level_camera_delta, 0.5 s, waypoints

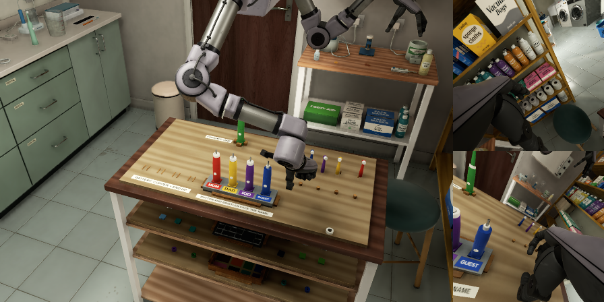R 221 802 957, 1 100 5, 59 -4 80, 21, tips 15 22 108, 23 71 109, 5 44 74, -11 40 66, -27 38 59. L 683 492 1490, 0 100 0, -94 0 34, 96, tips 15 12 123, 26 -105 124, 5 -106 125, -16 -106 122, -40 -102 103. Base. Camera 953, 0 58 82, 100 0 0

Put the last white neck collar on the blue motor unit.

R597580426496570502501t500500500i500500500m500500500r500500500l501500499 L500500500500500500500 B500500500
